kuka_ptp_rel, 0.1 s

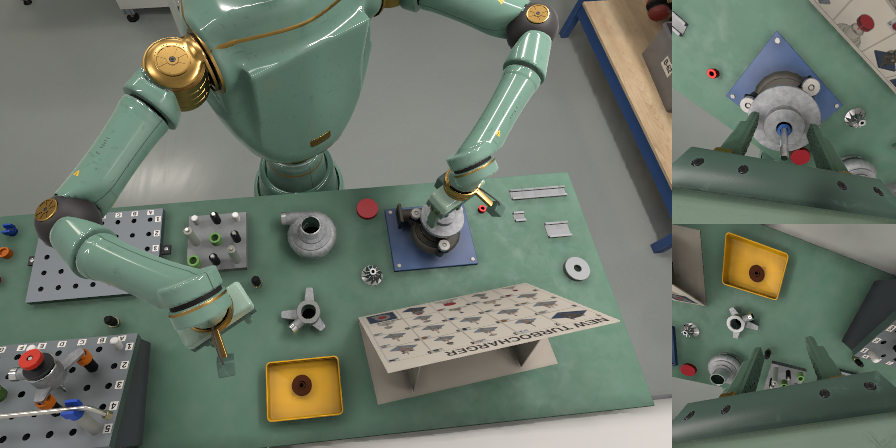R joints 79 66 -59 99 135 -134 80, 460 -403 256, 0 0 -100, 0 -100 0, 58. L joints 100 27 -109 95 118 -87 94, 480 114 138, 0 0 -100, 1 -100 0, 67. Torso joints 357. Base. Camera 683 -345 1014, -33 25 -91, 58 81 1

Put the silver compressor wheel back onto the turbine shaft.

R: PTP_REL {A1 0.01, A2 0.05, A3 0.00, A4 0.08, A5 0.02, A6 0.01, A7 0.03}
L: PTP_REL {A1 0.85, A2 0.14, A3 0.15, A4 0.32, A5 0.94, A6 -0.59, A7 0.21}
